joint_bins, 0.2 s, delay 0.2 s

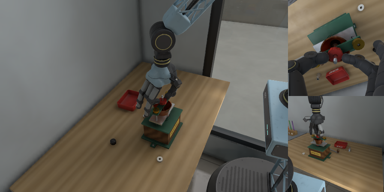R joints 9 19 27 121 -12 43 -28, 574 128 195, 0 0 -100, 60 80 0, 28, tips 0 -28 159, 30 94 176, 0 23 160, -30 95 176. Torso joints 481. Camera 366 763 767, 32 -70 -63, -93 -37 -6

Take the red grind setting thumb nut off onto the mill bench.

128 128 128 128 128 129 128 22 128 128 128 128 128 128 128 129 129 128 128 128 128
